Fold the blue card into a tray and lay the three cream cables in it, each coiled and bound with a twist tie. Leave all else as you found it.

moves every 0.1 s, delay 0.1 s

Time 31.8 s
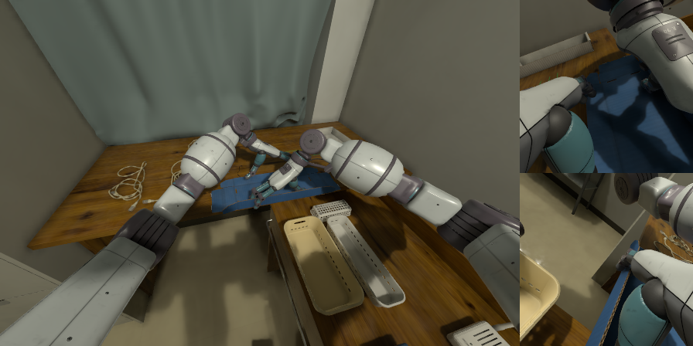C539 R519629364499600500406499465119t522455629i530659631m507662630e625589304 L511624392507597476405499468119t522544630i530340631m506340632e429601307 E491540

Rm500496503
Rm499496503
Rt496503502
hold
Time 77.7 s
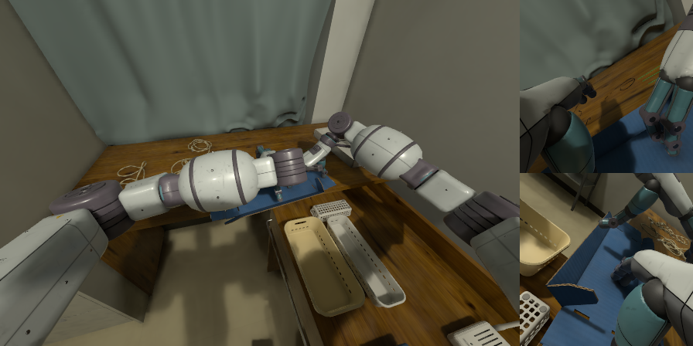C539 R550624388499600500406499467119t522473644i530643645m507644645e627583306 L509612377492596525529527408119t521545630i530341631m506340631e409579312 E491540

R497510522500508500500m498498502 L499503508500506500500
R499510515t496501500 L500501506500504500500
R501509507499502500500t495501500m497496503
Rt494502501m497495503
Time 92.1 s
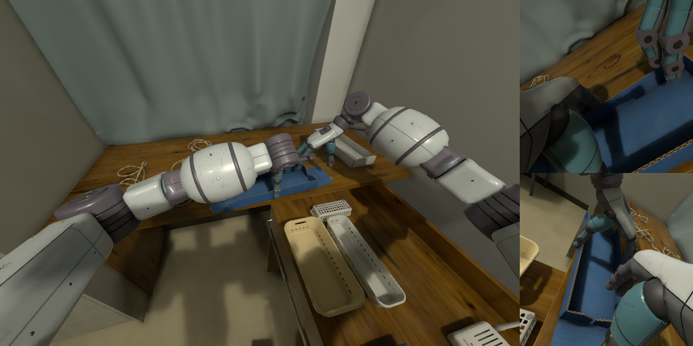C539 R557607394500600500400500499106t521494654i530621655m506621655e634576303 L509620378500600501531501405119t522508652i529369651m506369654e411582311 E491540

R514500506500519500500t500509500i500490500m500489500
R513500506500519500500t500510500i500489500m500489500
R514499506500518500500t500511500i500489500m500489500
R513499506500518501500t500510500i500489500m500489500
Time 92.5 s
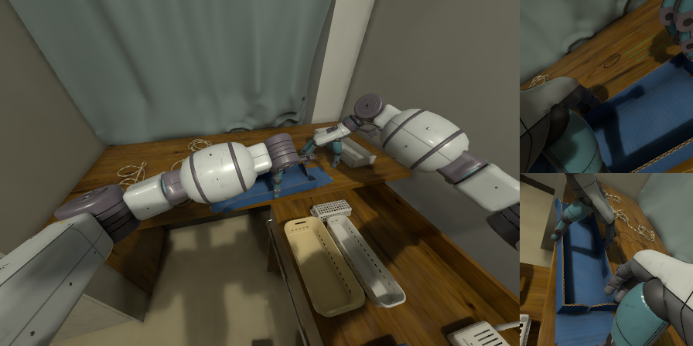C539 R562606395500600500403500523086t521503654i530611655m506609655e640575297 L509620377500600500531500405119t522508652i529368651m506369654e411582311 E491540

R514499506500519501500t500510500i500489500m500489500e515492485 Lt500469502i500525505m500519502
R514500506500519500500t500510500i500489500m500489500
R513499505501517500500t500509500i500489500m500495500
R507501503501510500500t500509500i500495500m500495500
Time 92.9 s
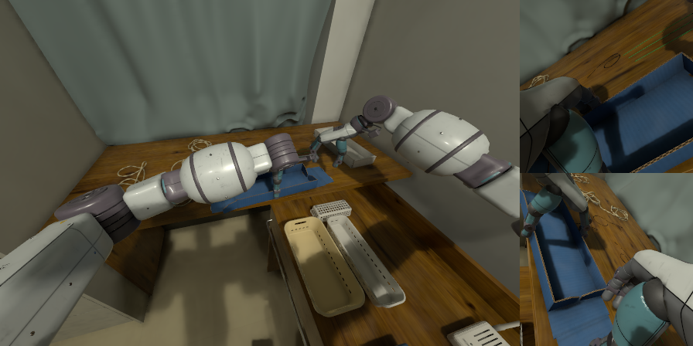C539 R569605398499600499414500551057t521517653i529595655m506593655e646572292 L509620378500600500531500405119t522508652i529368651m506369654e410582311 E491540

R503500503500504500500t500499500i500499500m500499500
R500501502t500507499i500494499m500495499
Rt500501500i500498500m500499500
Rt500505500
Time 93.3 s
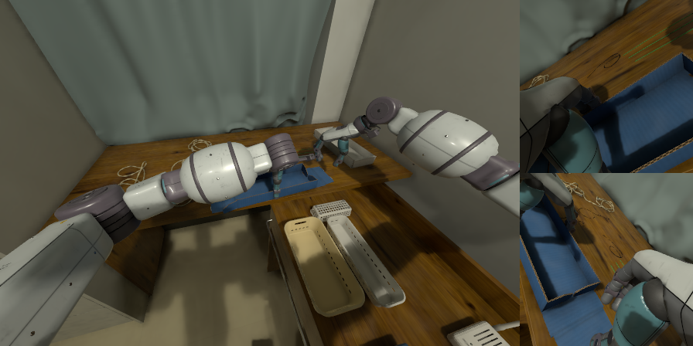C539 R571605398499600500420500559046t521523653i529589655m506589654e647571290 L509620377500600500531500405119t522508652i530368651m506369654e411582311 E491540

Rt501510498i500495499m500497499
R500502502t500502500i500501500m500501500
R501503503m500501500
hold
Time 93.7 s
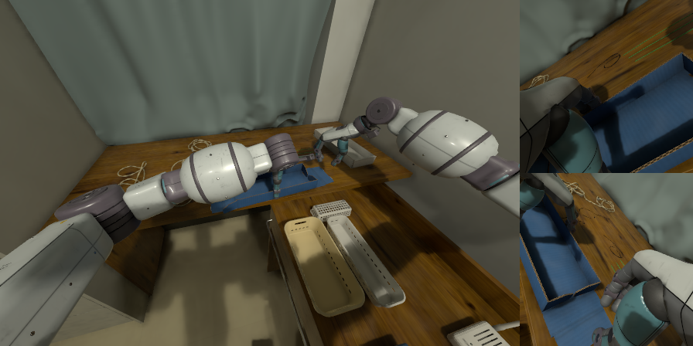C539 R571605398499600500419500559033t522532652i529584654m506586654e647571290 L509620378500600500531500405119t522508652i530368651m506369654e411582311 E491540

hold
Lt499469502
hold
R503502503501497502500 L498507504499500500500
R508503505503491506500 L497506509499502500500
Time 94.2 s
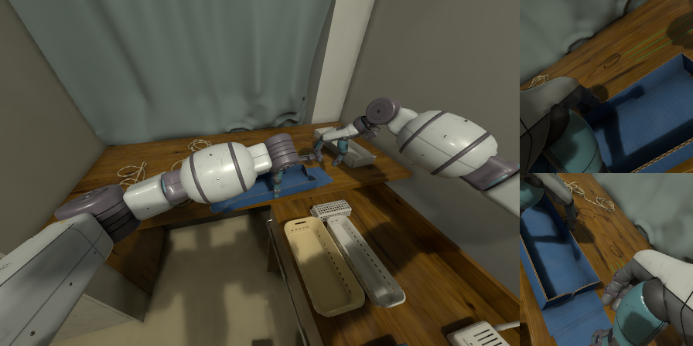C539 R571605399499600500419500559040t521528653i529588654m506588654e647572290 L509620378500600500531500405119t522508652i530368651m506369654e411582311 E491540

R513504507505486510500 L496506513499504500500e495496500
R514505508505484511500 L496505514500504500500e495495500
R515505509505484511500 L496504514500504500500
R514505509505485511500 L496503515499504499500
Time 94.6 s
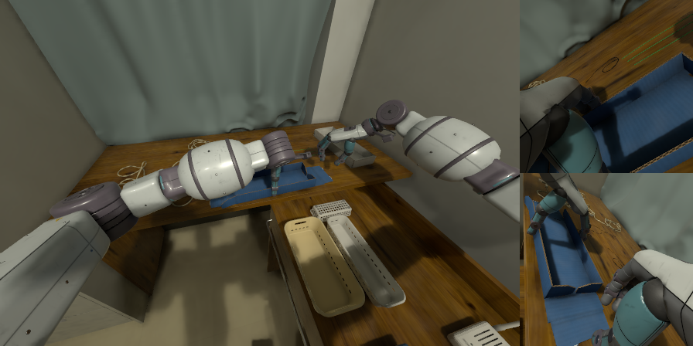C539 R575606401485599506410484541040t521528653i529588654m506588654e647574288 L508620382500600500527501404119t522508652i530368651m506369654e409580311 E491540

R511505507504488509500 L496503512499504499500
L498503506500502500500
Lt498470502i500526505m501519502
hold
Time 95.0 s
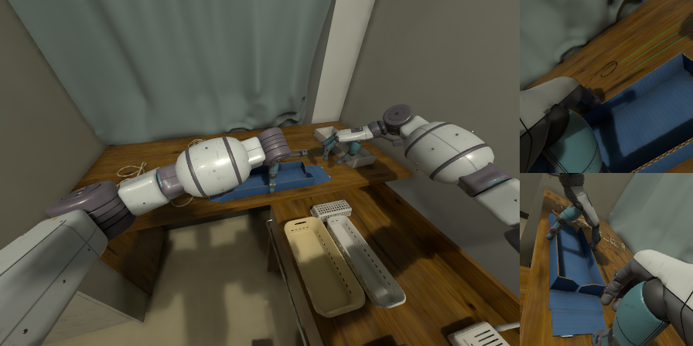C540 R578607403474596508408473527040t521528653i529588654m506588654e644579289 L507620385499600500523501403119t522508652i530368651m506369654e408579311 E491540

hold
hold
hold
R500500500
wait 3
R499491500501495506500 L498496500500500497500
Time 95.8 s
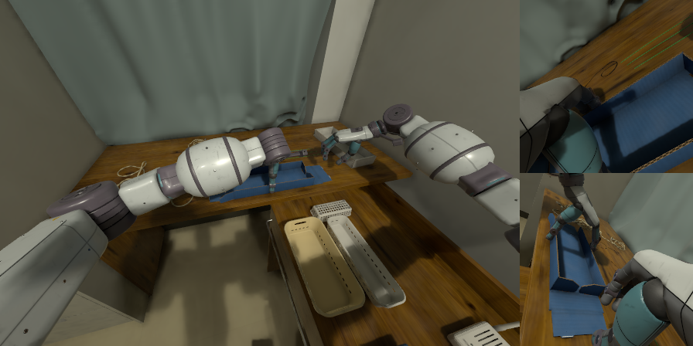C539 R579607403475597507408474528040t521528653i529588654m506588654e644579289 L507620385500600500523500403119t522508652i530368651m506369654e409579311 E491540

R498481500502491513500 L497490499501500494500
R498479500503490515500 L496486499502500492500
R497485500503491514500 L496487499501501493500
R498497500502492510500 L496490499501501495500
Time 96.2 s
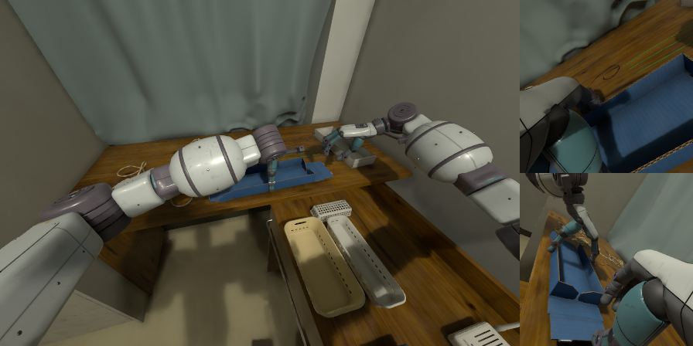C540 R578602403463593507409463520040t521528653i529588654m506588654e642581291 L506618385505600501523500403119t521508652i530369651m506369654e405580309 E491540

R498509501501495507500e492507505 L498493500501500497500e493498498
R498521500500497504500e495508501 L499497500e496498499
R498527500 L500499500500500499500t499471502i499527505e498498500
R493525498
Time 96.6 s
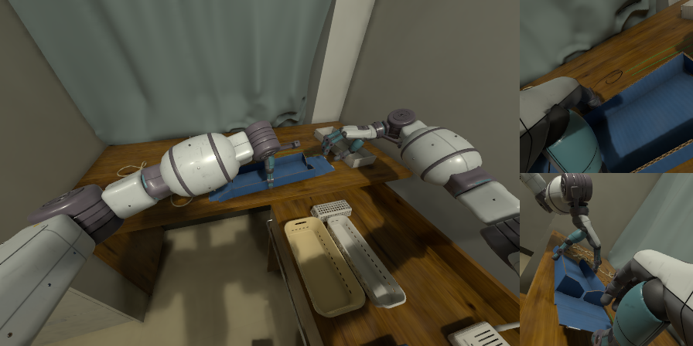C540 R576602403450587506414450510040t521528653i529588654m506588654e639584293 L505614385511599503523500403119t521508652i530369651m507369654e402580308 E491540

R488517497 L500500500
R483508495
R481500495
R484489496
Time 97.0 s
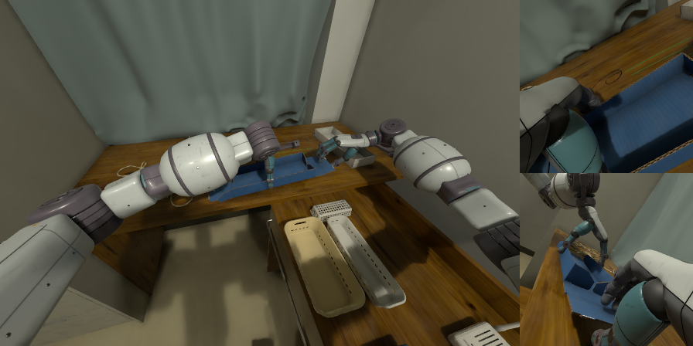C540 R571611402450586505414450509040t521528653i529588654m506588654e637588292 L505614385512599503522500403119t521508652i530369651m506369654e402580308 E491540

R488480497
R489474497
R487473497e504490502 L500500500t500471502i499528505m499519502
R485473496
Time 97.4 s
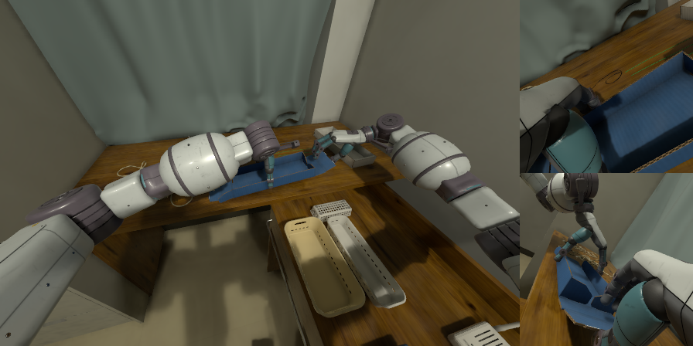C540 R566605400450587505414450509041t521527653i529588654m506588654e638587292 L505614385512599503522500403119t521508652i530369651m506369654e402580308 E491540

R483476495
R479479495
R477483495i500499500m500499500
R479489494i500496500m500495500 L501503500499499501500
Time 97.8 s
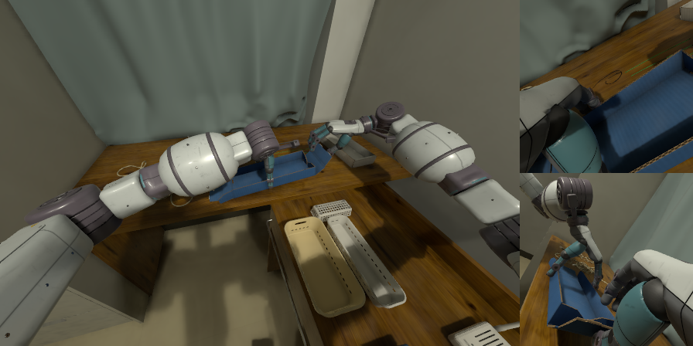C539 R559593398450587505414450509042t521526653i529588654m506588654e638584294 L505613385512599503522500402119t521508652i529369651m506369654e401580308 E491540

R486496495500499500500 L502506501499499503500
R500504497500497499500i500496500m500495500 L504511501499500505500
R513510500500495498500t501510498i500497499m500500499 L505515501498500507500
R524514503500495498500t501508499i500499500m500502500 L504515501498500507500
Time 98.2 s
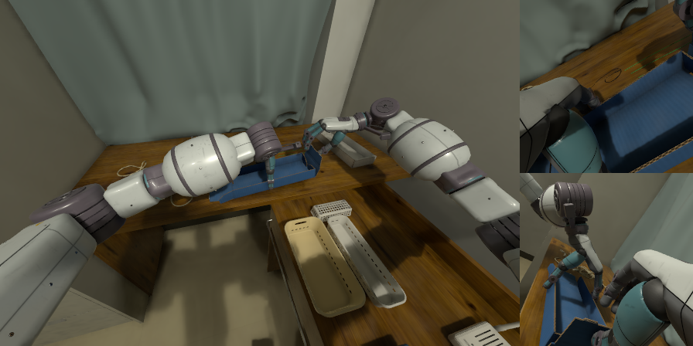C539 R553591397451587504413451508038t521526653i529584654m506583654e638584295 L506615385509600502522500403119t521508652i529369651m506369654e404580309 E491540

R530516506500495499500t501508499i500498500m500501500e499496503 L504511501499500506500
R536516508500496499500t500504500m500499500 L502507501499500504500
R540515510500496499500t500505499i500497499m500497499
R542516511499496499500t500499501i500500501m500498501 L500503500
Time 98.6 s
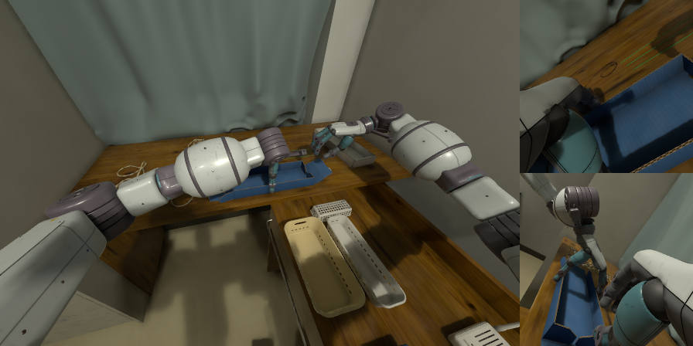C540 R565597398452588501412452501028t522535652i529582654m506584654e637583296 L507620385500600501522500403119t522508652i529369651m505369654e408580311 E491540

R540515512499496499500t500506499i500495499m500498500
R526509508t501517496i500488497m500495499
R509504503500499499500t500498501i500502500m500501500
Rm500501501
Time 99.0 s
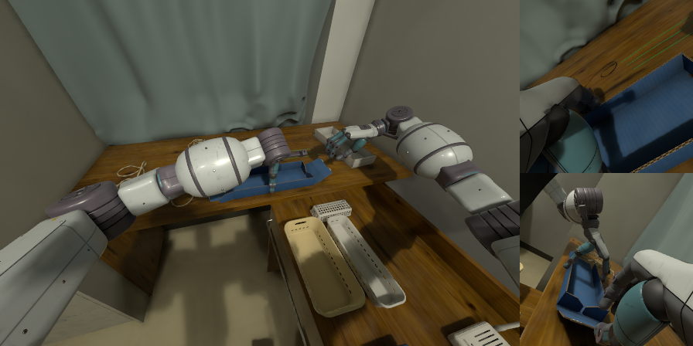C539 R580602402452588498412452498022t522538652i529579654m506582654e634582299 L507620385500600501522501403119t522508652i529369651m505369654e408580311 E491540

hold
R501503501
R506517503e499501500
R511532503t500499500 Lt500472502i500529505
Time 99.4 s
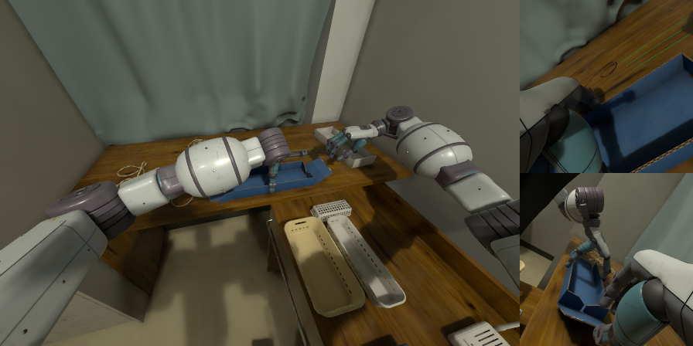C539 R581603402453588498412453497027t522535653i529582654m506582655e634582300 L507620385500600501522501403119t522508652i529369651m505369654e408580311 E491540

R507537502
R499533500
R489521498
R481509496
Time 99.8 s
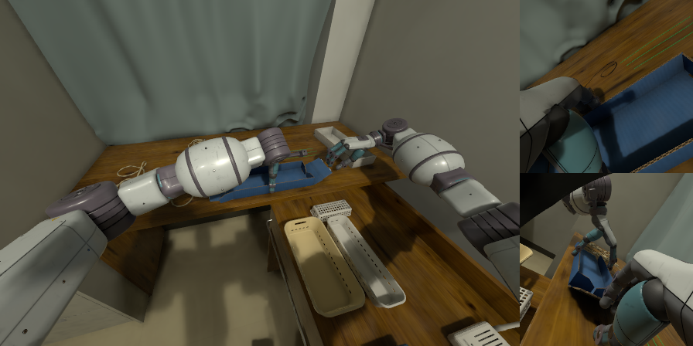C539 R583615403453588498412453497028t521534653i529582654m506582655e632586299 L507620385500600501522501403119t522508652i529369651m505369654e408580311 E491540

R477499495500498498500m500501500
R472497495500496496500i501504501e499498502
R470496495500495494500i501507502m500507502
R470496495500495492500i501509502m500508503
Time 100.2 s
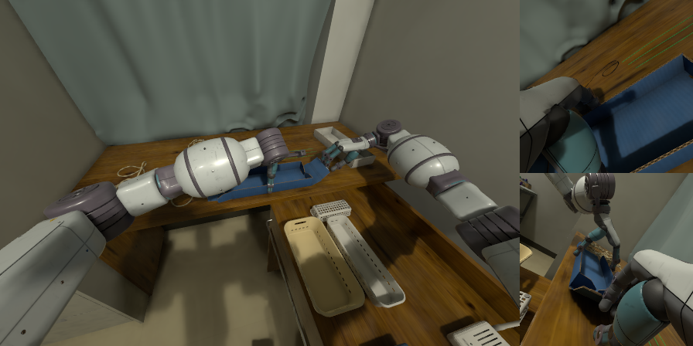C539 R576616402454589498411454495022t521534653i529576653m506577652e632587299 L506620386500600501523501403119t518508652i528369651m504368654e407580311 E491540

R474491496501496490500i500504501m500506502
R475488496501496488500
R476487496501496488500m500499500
R478487497501496488500m500497499 L502503501499500500500t501481503i500522505m501514502
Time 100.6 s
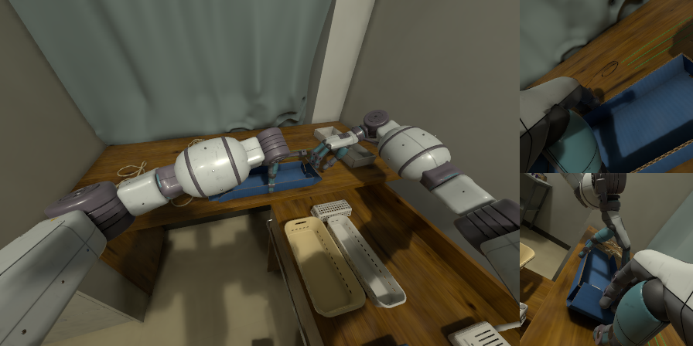C539 R565612399467594496406466489029t521534653i530582655m506585655e631584302 L506620385500600501523501403119t520508652i529369651m505369654e408580311 E491540

R478493496502497489500 Lt500493501i500507502m500505501
R477499495502499489500e497491507 Lt500499500i500499500m500499500
R478508495502500488500 Lt500499500
R482513497502500488500 Lt501500500i500500499m500499499
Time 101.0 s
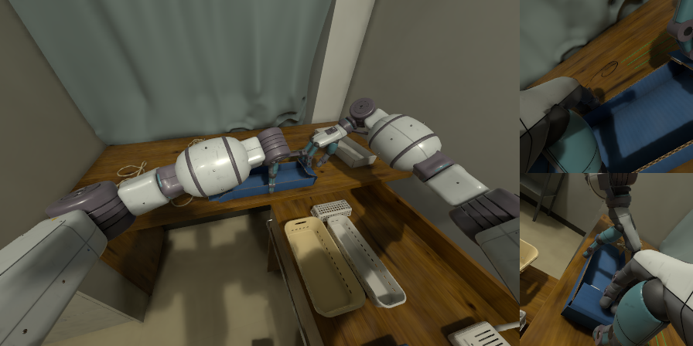C539 R556609397483599497403483485029t521534653i530583655m506583654e629580306 L507620385500600500523500403119t519509652i529367650m505368654e408580311 E491540

R489512498501500492500 Lt501501500i500501500
Ri500499500 L501502500
hold
Rm500503502 Lt501498501i501502501
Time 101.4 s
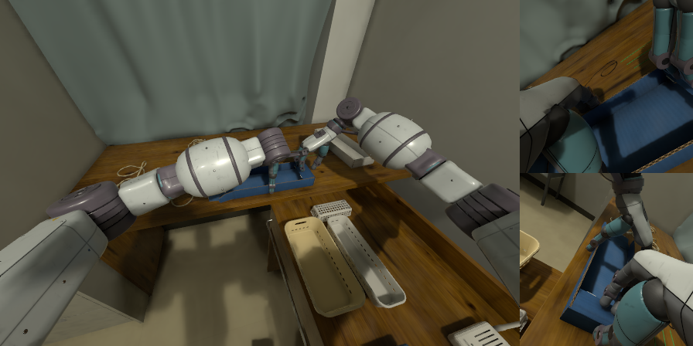C539 R552612396495600499401495485028t521534653i530584655m506580653e627579307 L507621385500600500523500403119t520512651i528365649m505366653e409580311 E491540

Ri500499500m500503502 Li501503501
Lt501495502i501504501
Rm500503502 Lt501498501i501499498m500497498
R500504501m500503502 Lt502501500i501494495m501497497
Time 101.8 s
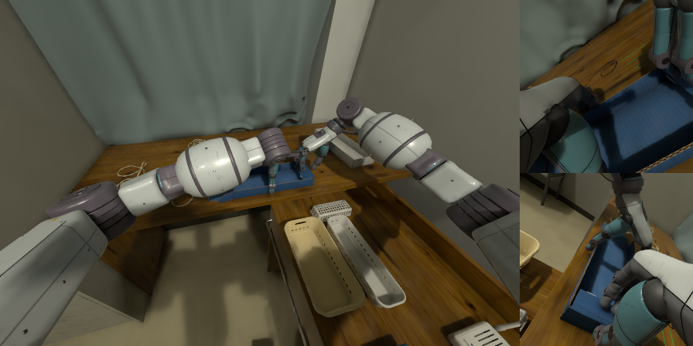C539 R552612396495600500401495485028t521534653i530583655m506581654e627579307 L507621385500600500523500403119t520513651i529365649m505366653e409580311 E491540

R500505500500500498500m500504502 Lt503504499i501491494m501497497
R499505500 Lt502500500i501494498m501502500
R499504501500500497500 Lt501489503i500504503m500506502
R500504501 Lt500473505i500513506m500511503
